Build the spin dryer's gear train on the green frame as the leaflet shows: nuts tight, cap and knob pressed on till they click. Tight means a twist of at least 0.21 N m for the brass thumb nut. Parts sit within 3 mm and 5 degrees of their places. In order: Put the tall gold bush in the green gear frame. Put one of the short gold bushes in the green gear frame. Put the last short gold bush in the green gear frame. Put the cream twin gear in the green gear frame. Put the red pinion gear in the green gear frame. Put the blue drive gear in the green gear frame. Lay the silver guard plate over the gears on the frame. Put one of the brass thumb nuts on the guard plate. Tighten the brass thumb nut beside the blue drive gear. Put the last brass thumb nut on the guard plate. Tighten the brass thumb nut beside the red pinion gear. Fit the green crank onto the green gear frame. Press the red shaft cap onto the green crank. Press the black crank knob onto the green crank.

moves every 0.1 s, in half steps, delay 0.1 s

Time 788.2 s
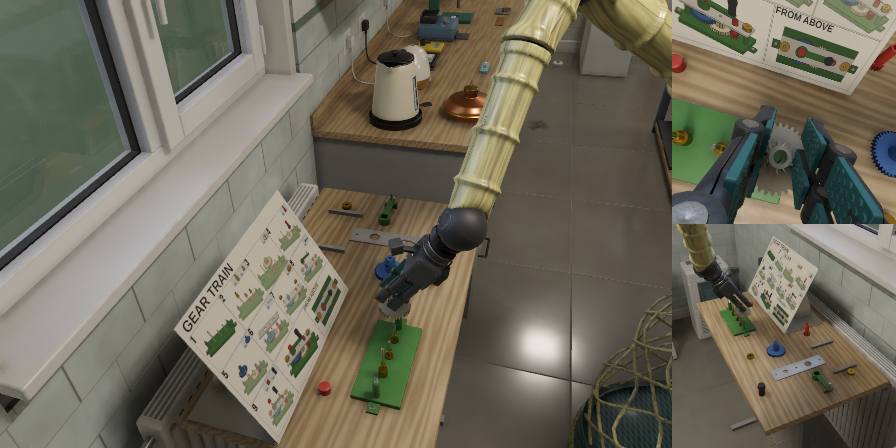C537 R514697454447583518532499595025e597565510

R481520431
R488524455
R496514480498500500500
R501504494
hold
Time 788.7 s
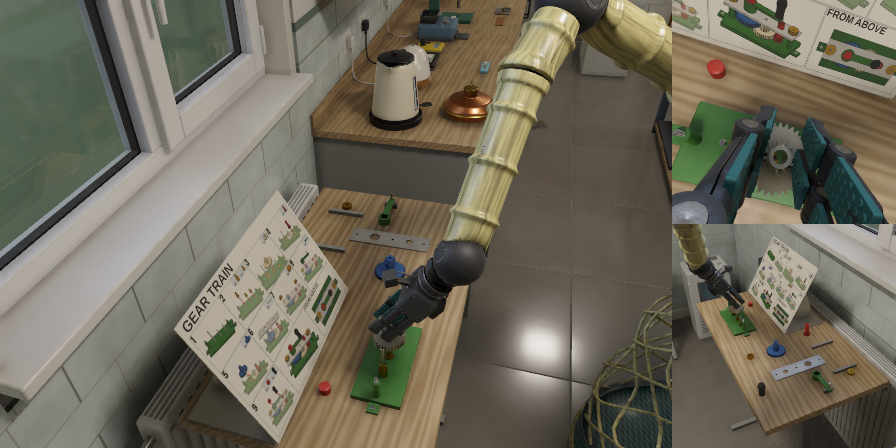C537 R511701443447583518532500595025e595571502

hold
hold
hold
R501500504
hold
hold
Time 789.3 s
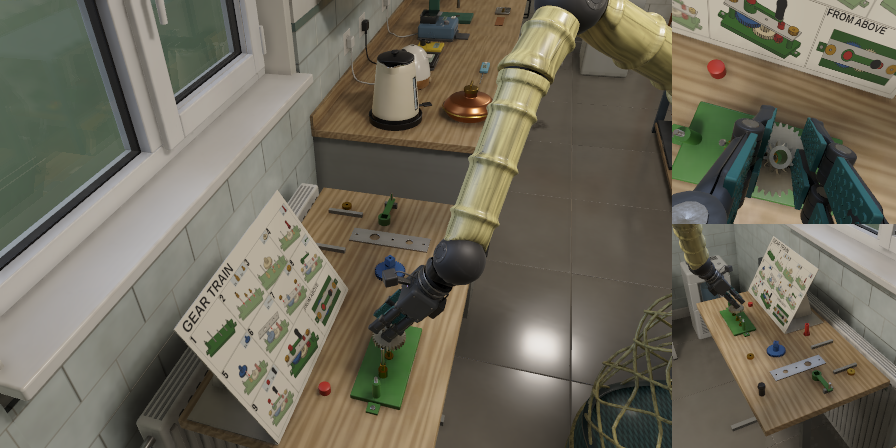C537 R511701443447583518532500595025e595571502

R500498500
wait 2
R500508500
R500516500
R502522500e491514496
R502522498e491516496
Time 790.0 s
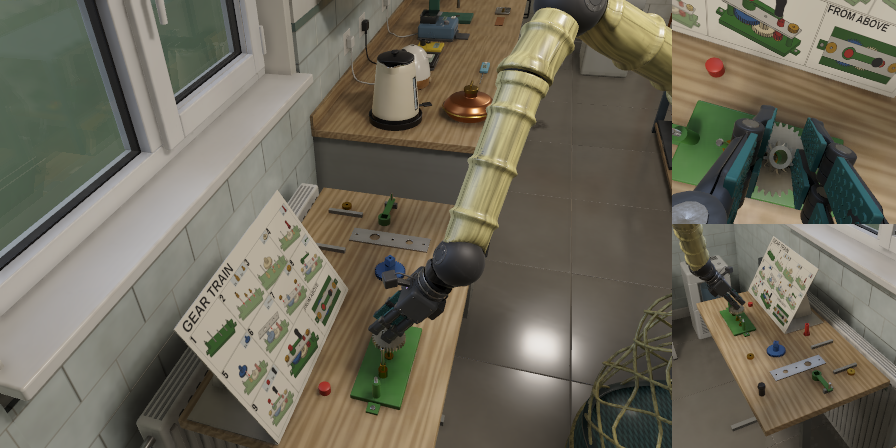C537 R511704443447583518532500595025e594573501

R500522500
R500522500
R500512500
hold
hold
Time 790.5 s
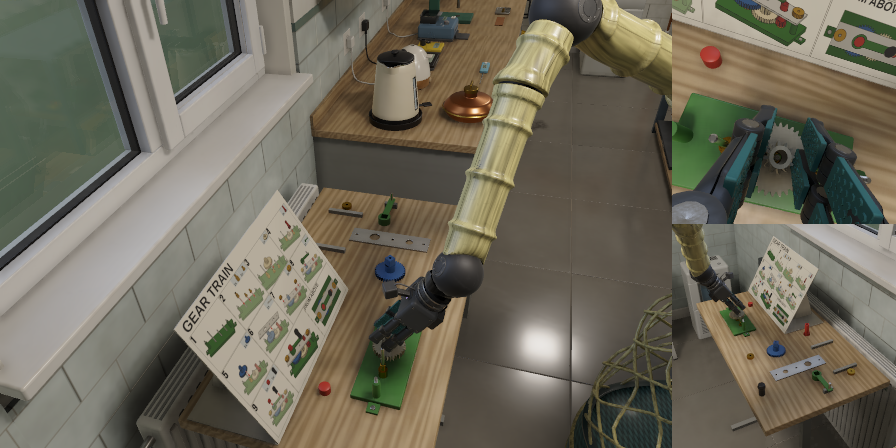C537 R511709443447583518532500595025e593575500

hold
hold
R500502500
R500506500
R500510498
R500510498
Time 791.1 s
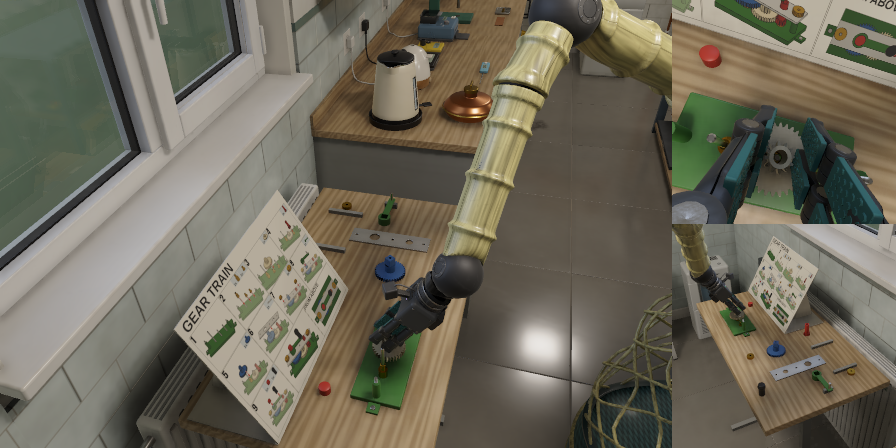C537 R511710443447583518532500595025e592576499

R502510500
R502510500
R502510500
R500508500
R500508500
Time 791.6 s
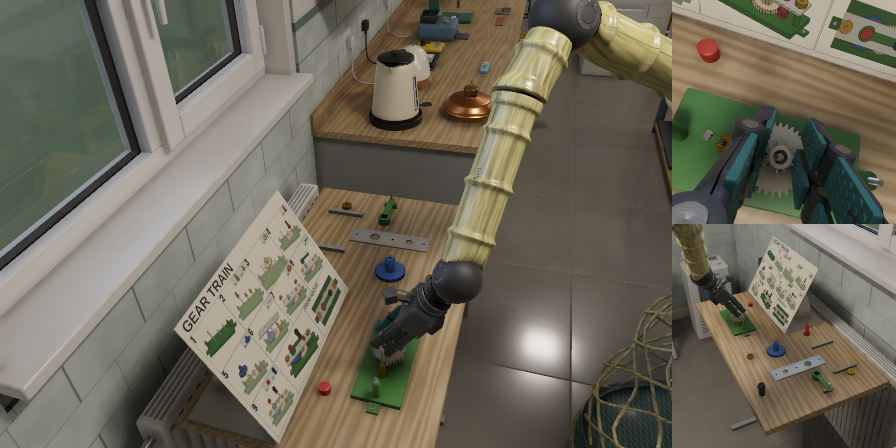C537 R511713443447583518532500595025e592578498

R500510500
R502508500
hold
hold
hold
R500500500
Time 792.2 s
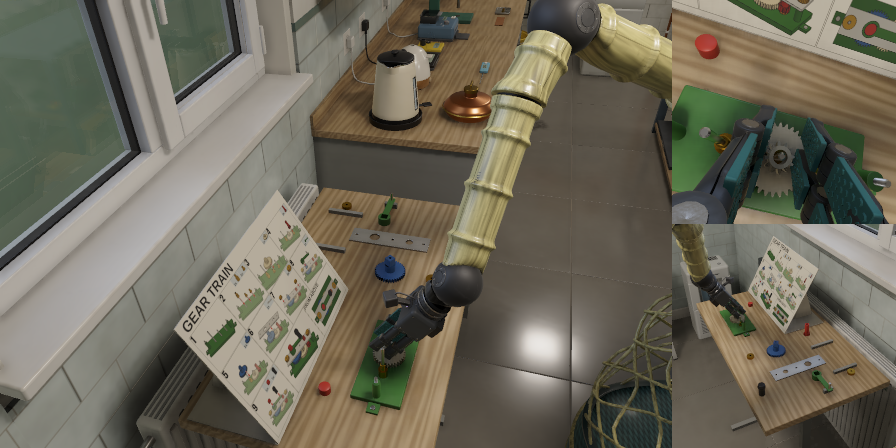C537 R511714443447583518532500595025e592578497

hold
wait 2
R500500500500500500510
R500500500500500500508
hold
hold
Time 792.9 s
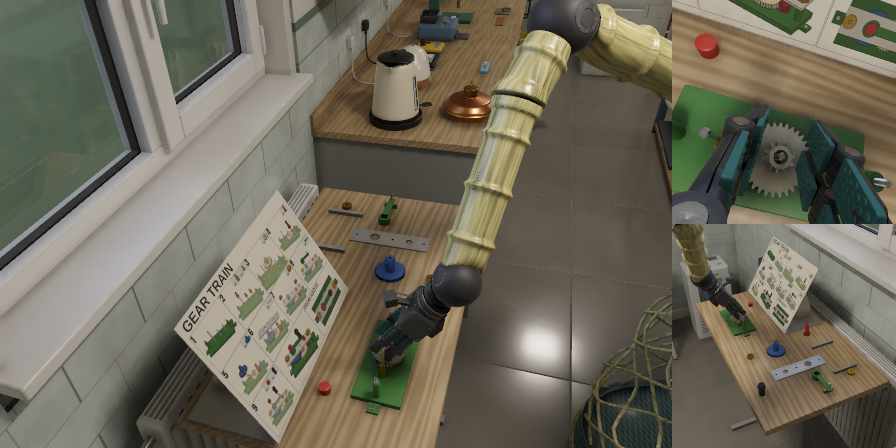C537 R511714443447583518532500595034e592578497

hold
hold
R500476500500498500500
R499452504500494500512
R492446528500492502500
R483456555500490502500e508466558
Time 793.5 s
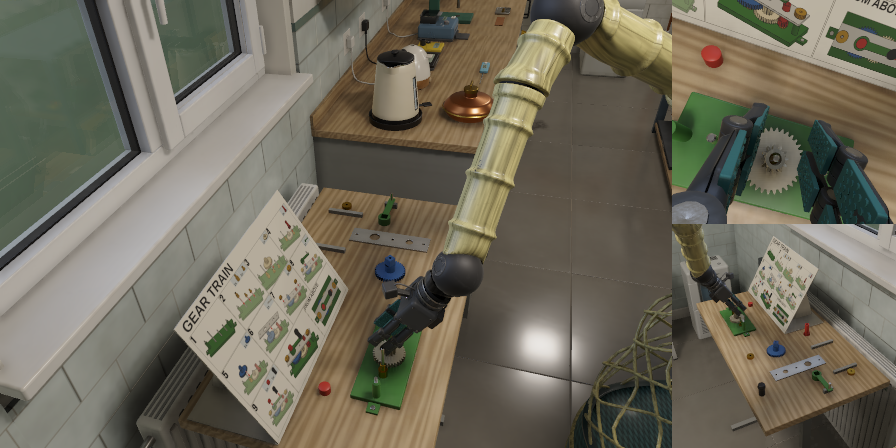C537 R511706445446582516528500596046e594572501

R475476581500488500500e500476576
R470494599500486500500e499484578
R471502603500486500500e499490578
R471502601500488500500e499496578
R469502601500488502500e499498578
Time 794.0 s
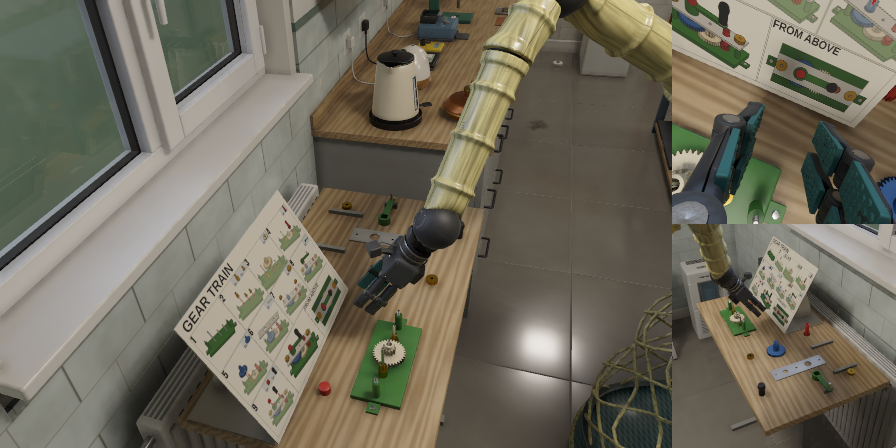C537 R502703471444582509516500599046e594568522

R469502603500488502500e501500580
R469502603500488500500e503502579
R469502601500486500500e504504575
R465500600500486502500e503508571
R457500593500488502500e502514563
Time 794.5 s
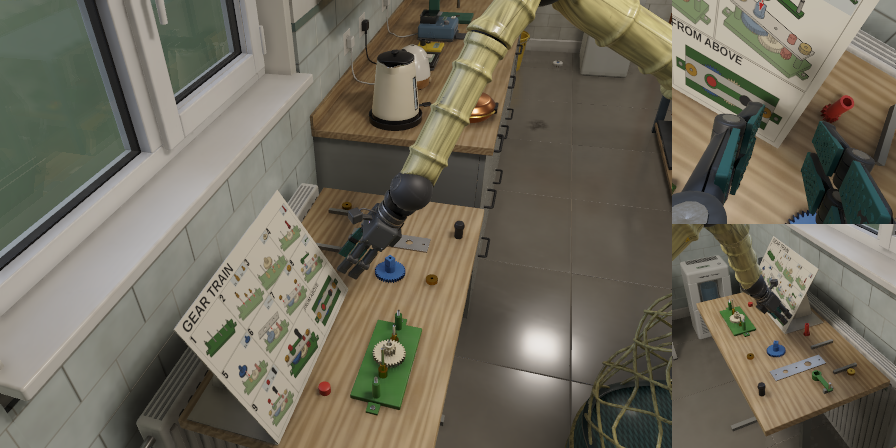C537 R493704499442582502503500600046e594569544

R440502581500488502500e494524548
R429502560500488502500e487534536
R433500531500492502500e483538526
R446500508500494500500e483536518
R469496499e491520506
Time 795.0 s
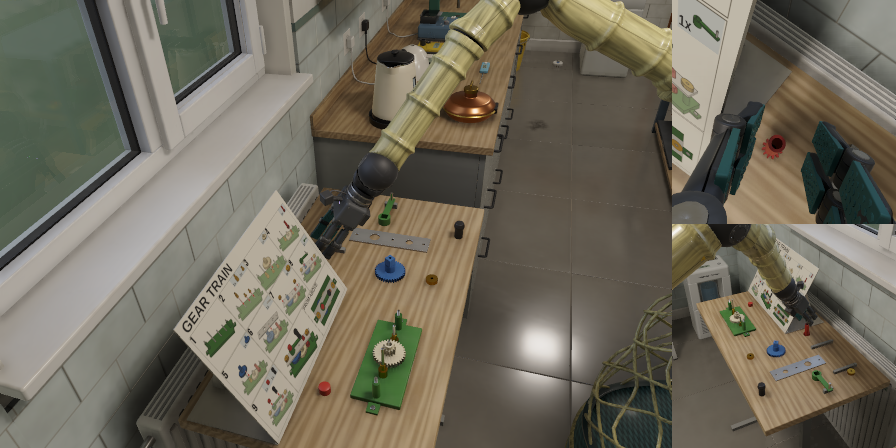C537 R476704513442581497494500600046e591578554

Re498504498
hold
hold
hold
hold
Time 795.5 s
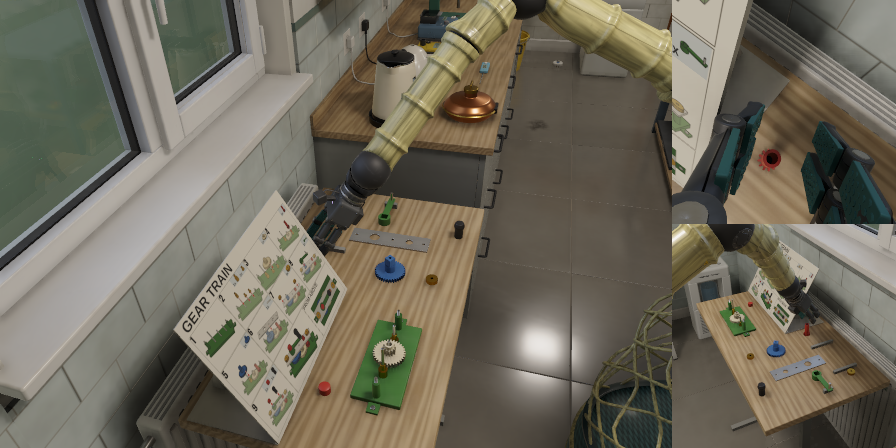C537 R475704513442581496494500600046e590579554

hold
R499498496
R499500496
hold
hold
hold
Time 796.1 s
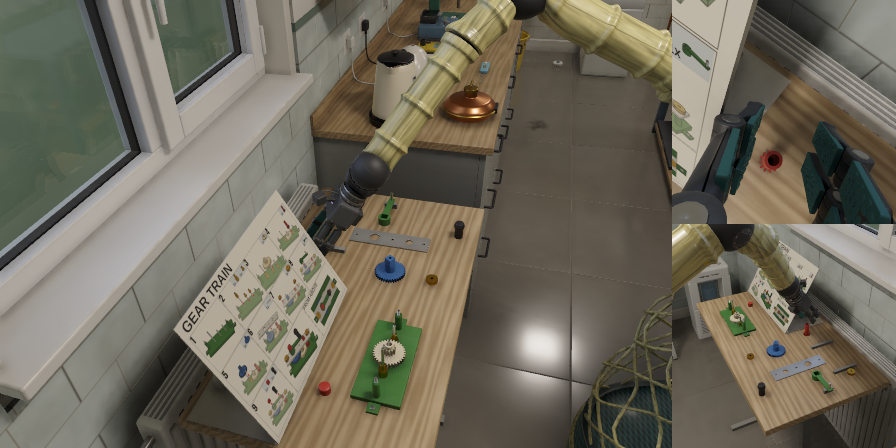C537 R474704512442581496494500600046e590579553

R502518498500500500486
R501536496
R501546496e486522483
R500544500e487522487
R502534502e489518488
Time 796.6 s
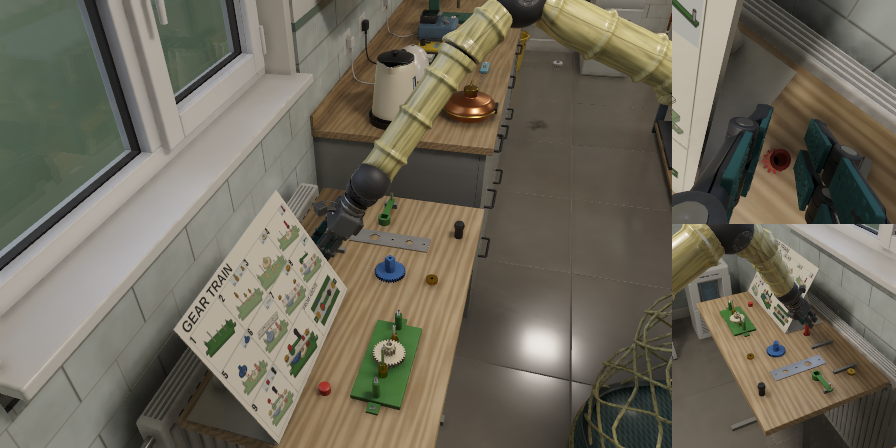C537 R475713512442581497494500600032e587583550

R502522500e494512491
R502512498e497506495
Re498502498
hold
R500498502500500502476
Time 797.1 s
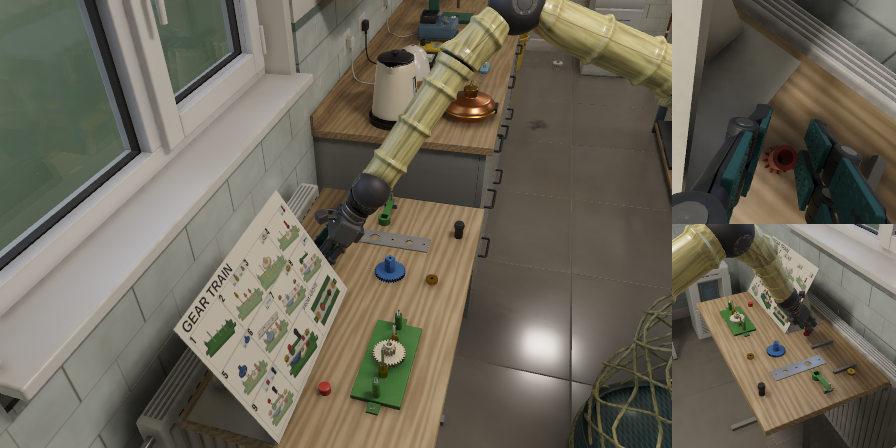C537 R475716512442581496494500600032e586585549

hold
hold
hold
hold
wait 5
R500476500500494500500
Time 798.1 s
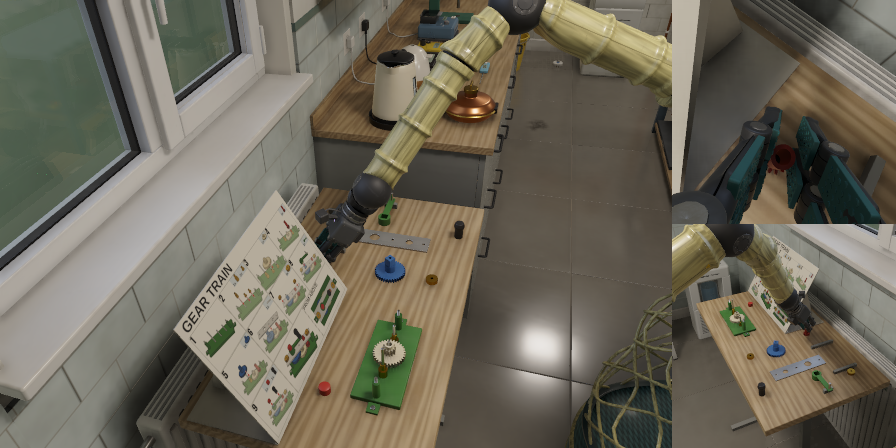C537 R475716512441581497494500600017e586585548

R504452499500486500500e518478537
R517434494500480498500
R533432491498476498500
R556446477498472500500
R579464460500470500500e538454535
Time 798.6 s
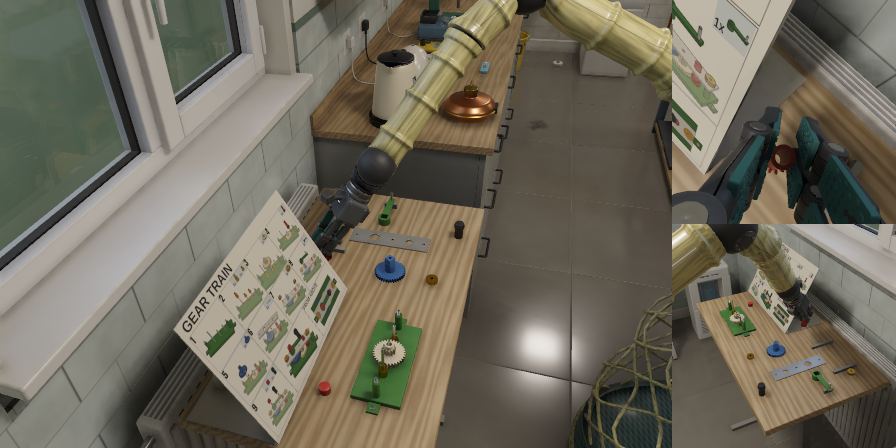C537 R482701510443581485474500597017e594575561

R581476441500470500500e529464520
R572480425500470498500e519478514
R559488415500470498500e508492508
R551490407500470500500e500504508
R544494402500470500500
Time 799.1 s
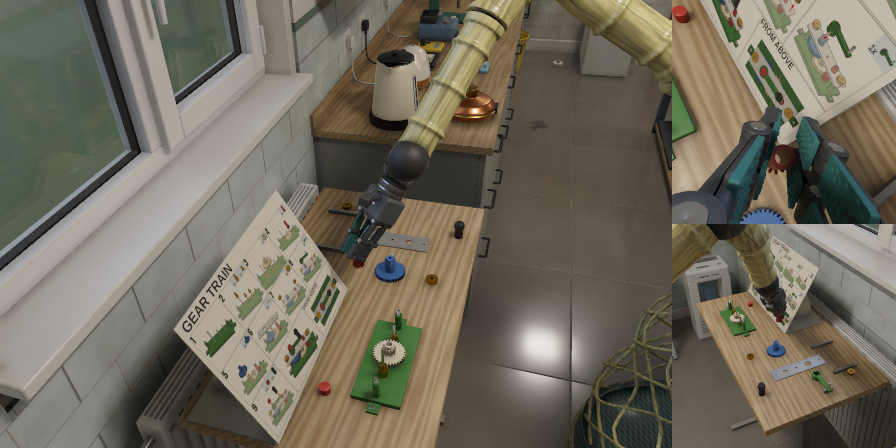C537 R501696489449581470448499586017e599569563

R538496402498470498500
R537496400498470498500
R536498402498470500500
R536504404500474500500
R534512411500480500500e475532479
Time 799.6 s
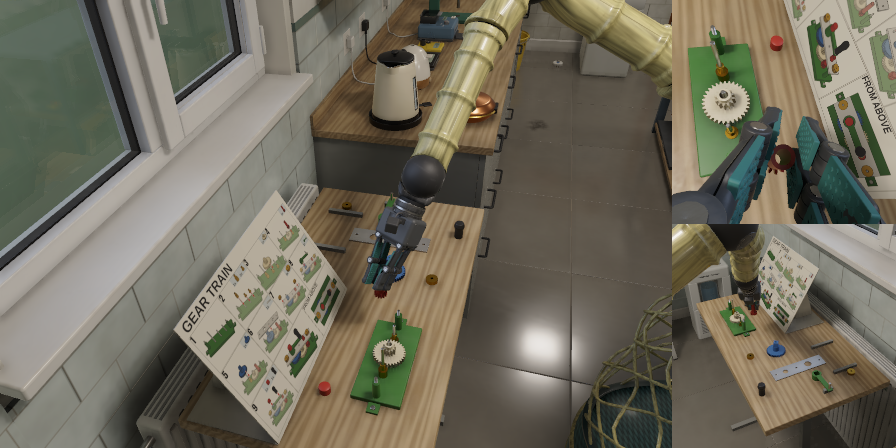C537 R511695463459581458427499568017e594576562

R524520431498488500500e480518465
R517526457e488500455
R510516479e493496469
R503504493e497498488
hold
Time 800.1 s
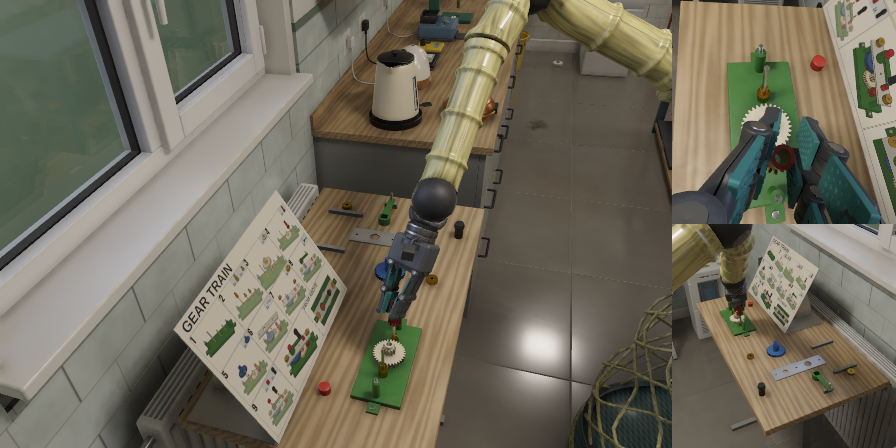C537 R515700452462581455424500564017e591577554

R500500502
hold
R500506500
R500516500502498500500
R500522500
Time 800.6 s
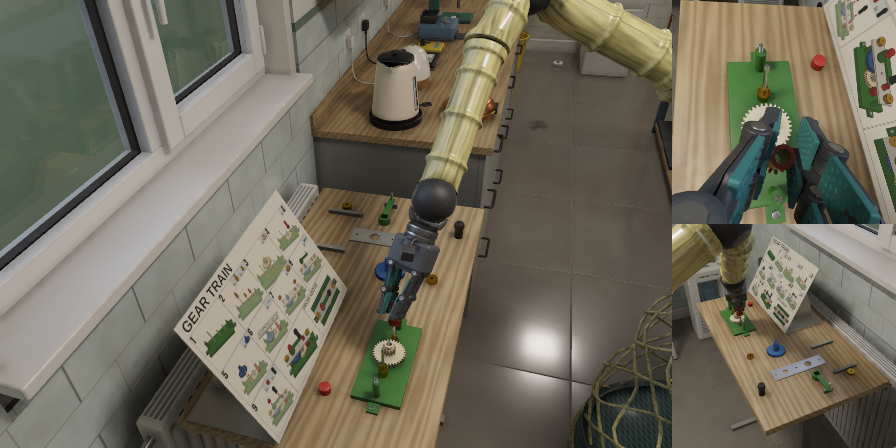C537 R515701452462581455423499564017e591578554

R500522500
R502522500
R502522500
R500514500
hold
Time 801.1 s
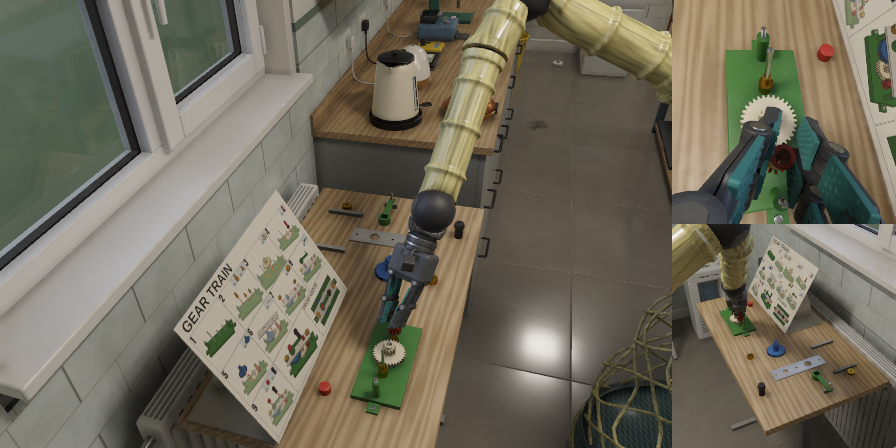C537 R515707452462581455423499564017e589579549

hold
hold
R500500500
R500504500
R500508500500498500500
R500510498
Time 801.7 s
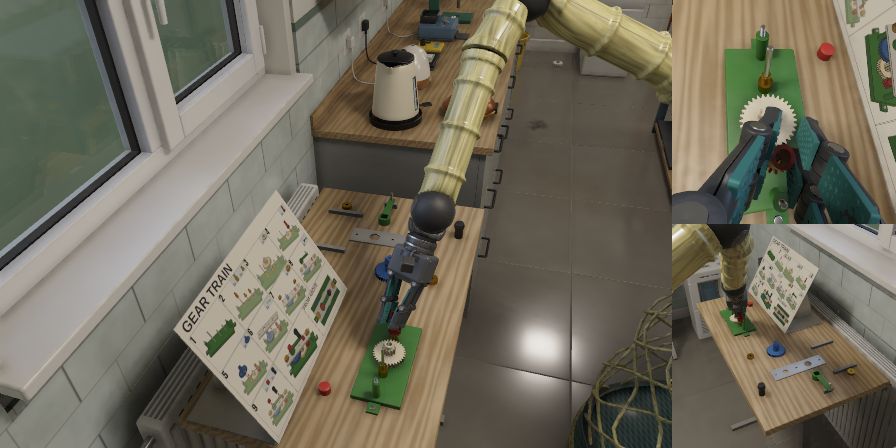C537 R515708452462581455423499564017e589580550

R500510500
R500510500
R500508500
R500508500
R502510500
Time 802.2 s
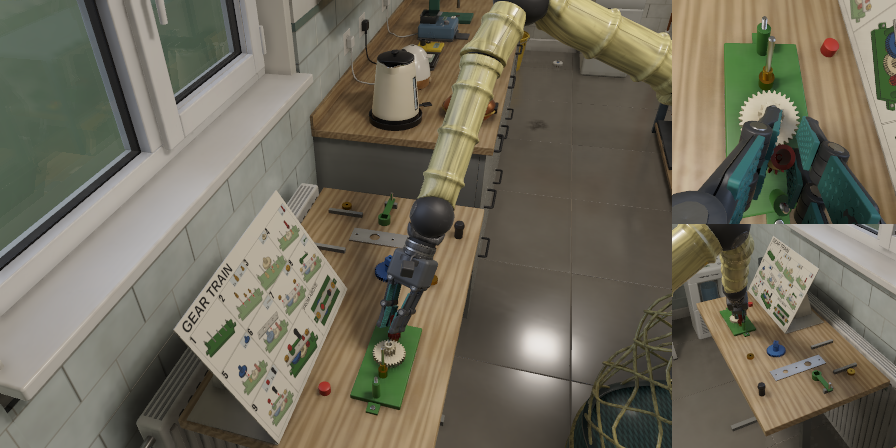C537 R515710452463581455422499563017e588581548

R502510500
R502508500e499498488
Re500498492
R500502500
hold
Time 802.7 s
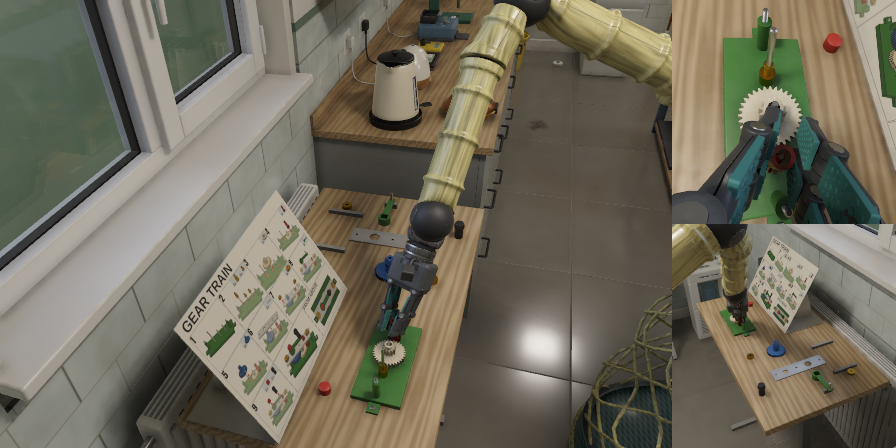C537 R515712452462581455422499563017e588580545

hold
R500500500500500500510
R500500500500500500508
hold
hold
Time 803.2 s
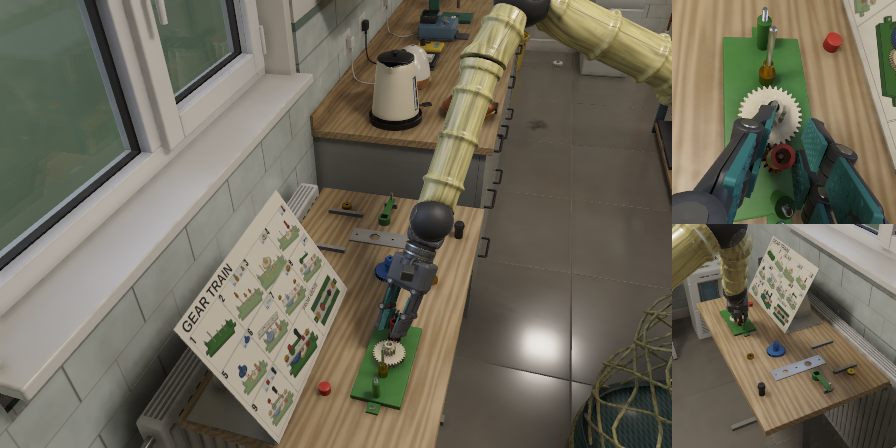C537 R515713452463581455422499563025e588580545

hold
hold
R500476500500502500500
R500452502500504500521
R503442522500508500500
R504446546500508498500
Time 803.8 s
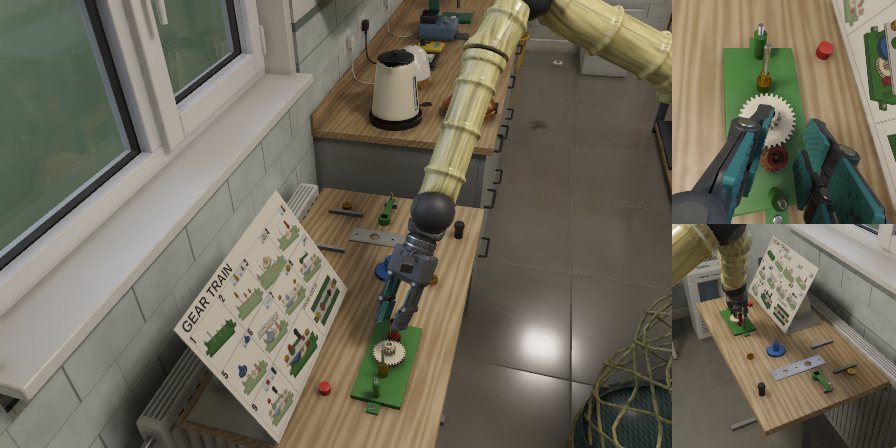C537 R515704454461581456425499566046e592575549

R504466573500508498500
R503490598500510500500e528482563
R504500603502510500500e528486563
R504500603502510498500e531490565
R505502607502510498500e531494569
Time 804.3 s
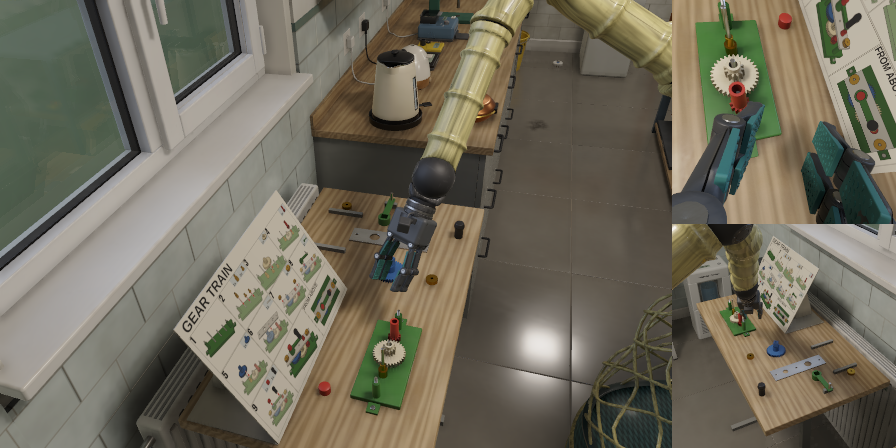C537 R516700480458581460431500572046e600570567

R505504607502510500500e532500573
R506508601500510500500e531506569
R504516593500508498500e526512562
R503524571e514516546
R502528547e504518528
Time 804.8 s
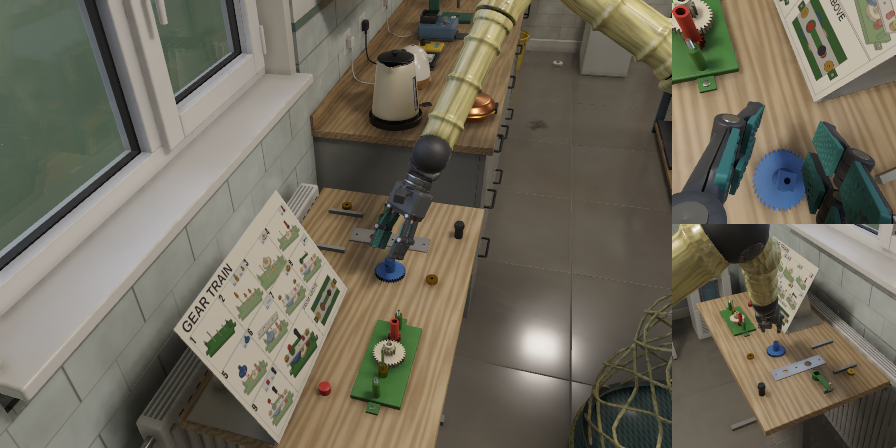C537 R517703506456582463436501577046e607573585

R500518520e500510510
Re500502502
R502498500e500498498
Re500498498
Re500500498
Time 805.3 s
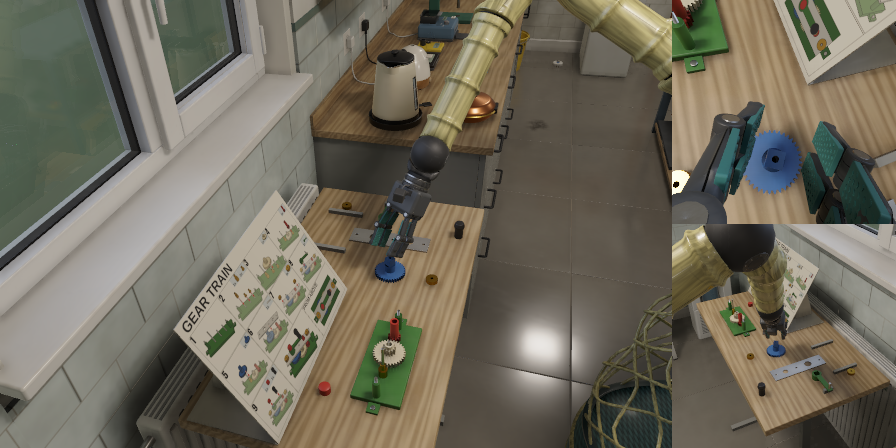C537 R517705509456582463436501577046e607574587

Re500500498
Re500500500
Re500500500
R500502500500500500486
R502514500e494508499
R504526499e492522508
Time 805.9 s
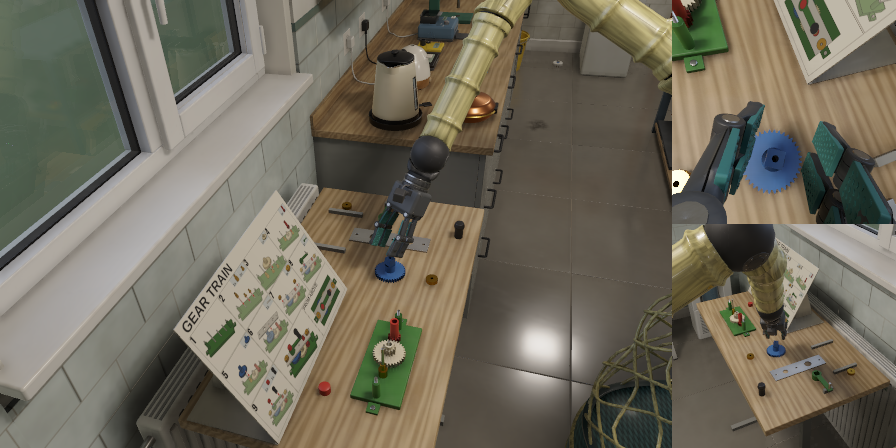C537 R517706509456582463436500577040e606575586

R502528500e490526510
R500524502
R500520500
R500514498
R500508498
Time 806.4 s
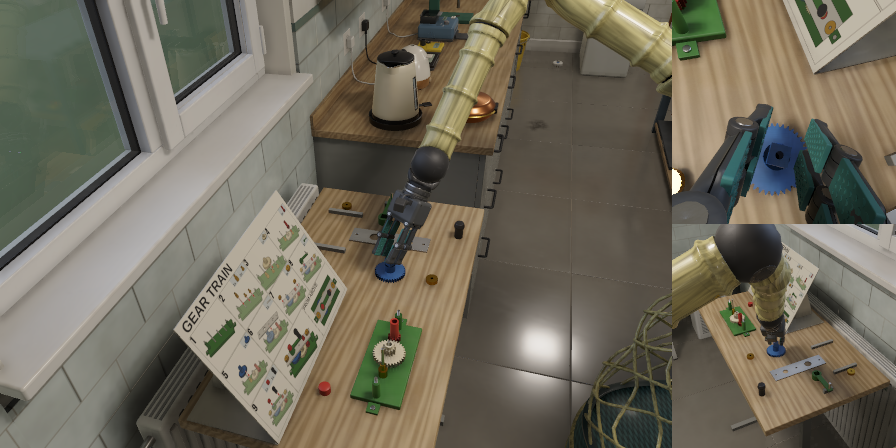C537 R517713509456582463436501577032e604580588

R500502500
hold
R500498500500500502476
hold
hold
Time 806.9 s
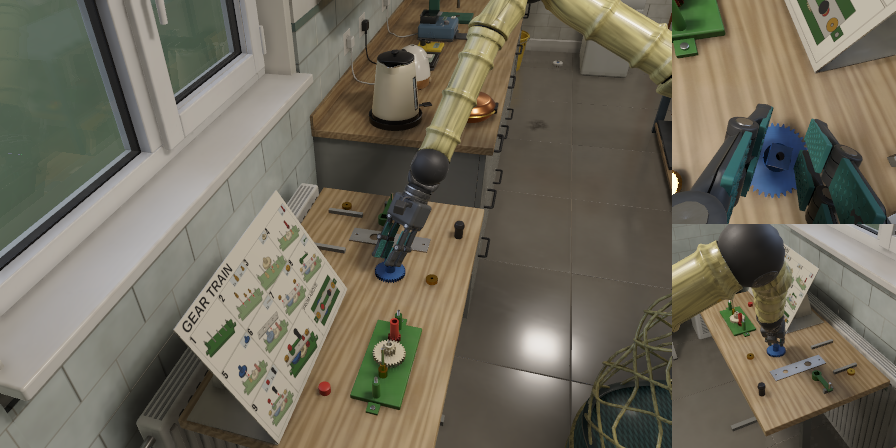C537 R517714509455582463436500577024e604582590

hold
hold
hold
hold
R500476500500508500500
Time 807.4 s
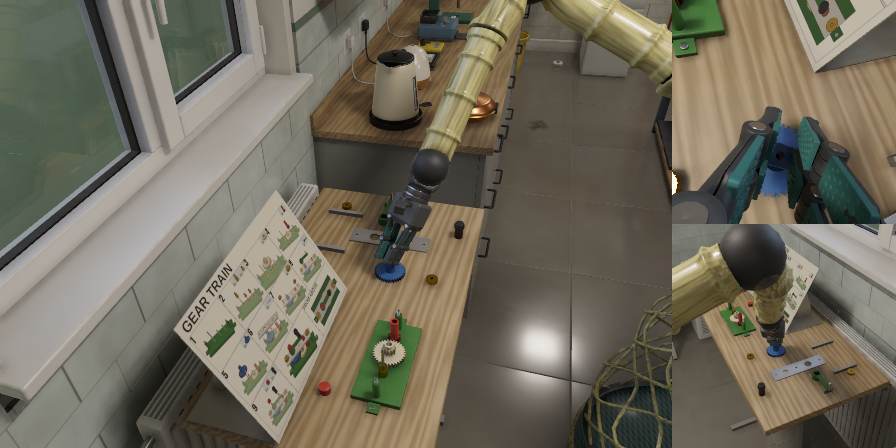C537 R517714510455581463436500577017e604582590

R499450496502518500500
R500434480502524500500
R495434458500530500500
R489448429500534500500
R488468406500536500500
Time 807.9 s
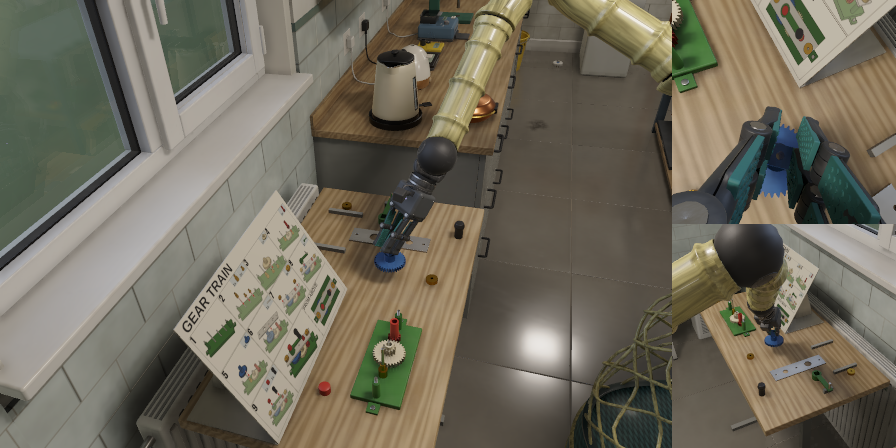C537 R516699503449582474454500589017e606578588

R485476395500536500500e453496414
R487474394500536500500e454494404
R488474396500536500500e458490392
R488474396500536502500e465490385
R486474397500536502500e470492380
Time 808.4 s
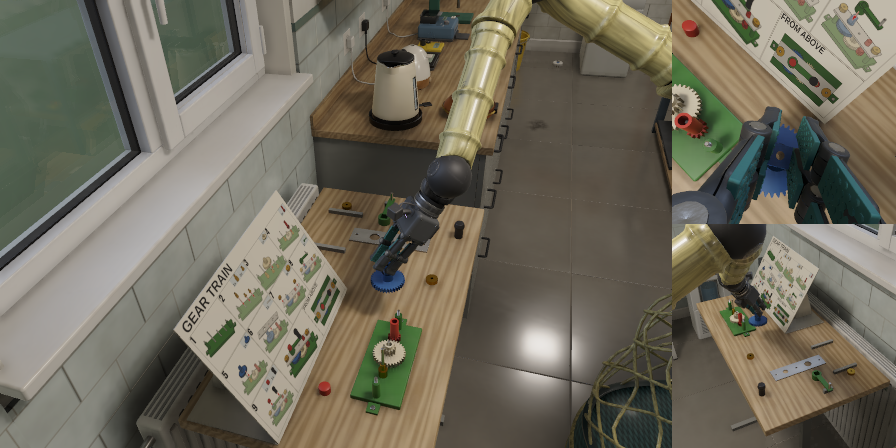C537 R513692475443582493488500599017e594575560

R488474396500536502500e473494377
R488474396500536500500e477500376
R488478398502534500500e481506377
R488484396500532502500e484516379
R487494403500528502500e488524388
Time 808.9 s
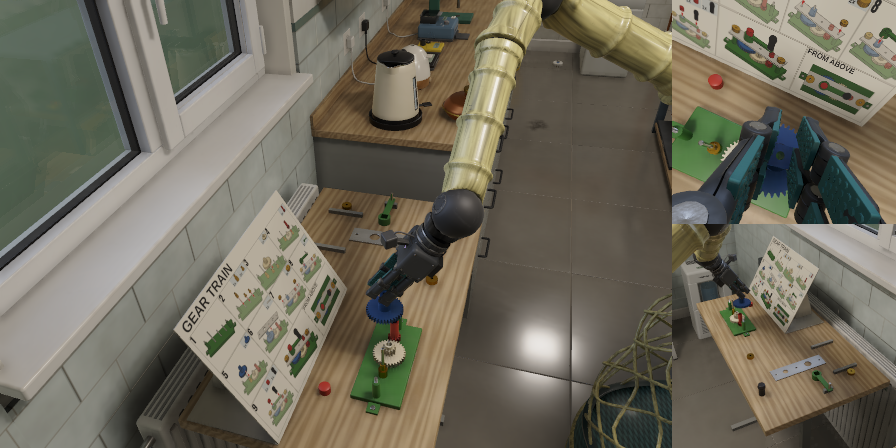C537 R510686446444582513522500598017e589577527

R492510424500516500500e490528416
R495520450e491524449
R497514478e495512479
R499504496e499504496
Re500500502
